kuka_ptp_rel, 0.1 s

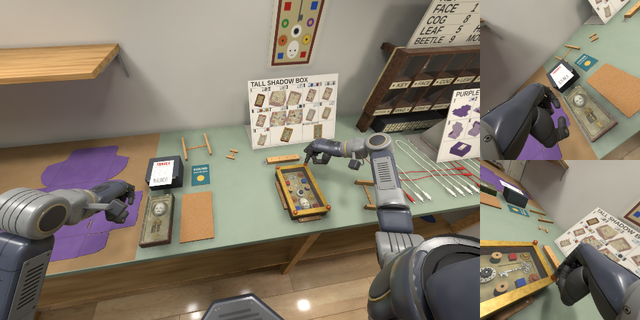R joints 59 47 -41 61 82 -79 -65, 559 -362 71, 18 29 -94, 71 62 33, 0, tips 21 44 81, 17 48 125, 7 44 75, -10 40 66, -22 39 60. L joints 76 42 -69 128 42 -95 15, 408 250 144, 0 0 -100, -99 15 0, 9, tips 18 -30 107, 18 -64 108, 7 -44 74, -10 -40 66, -22 -39 59. Torso joints 558. Base. Camera 111 -14 618, 67 -11 -74, -17 -99 0

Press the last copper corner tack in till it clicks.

R: PTP_REL {A1 -0.28, A2 0.03, A3 0.07, A4 -0.69, A5 0.04, A6 0.22, A7 -0.49}
L: PTP_REL {A1 -0.14, A2 0.06, A3 0.02, A4 -0.10, A5 -0.03, A6 0.01, A7 0.06}
